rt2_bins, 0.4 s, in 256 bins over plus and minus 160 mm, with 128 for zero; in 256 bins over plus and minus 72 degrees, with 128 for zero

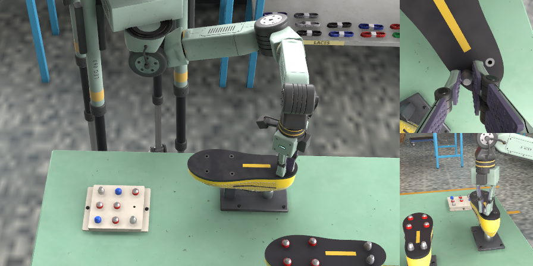R 716 198 157, 0 0 -100, -64 77 0, 15. Base. Camera 1589 -389 1460, -61 25 -76, 34 94 4

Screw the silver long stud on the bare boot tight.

0 128 128 128 128 128 59 237 128 128 128
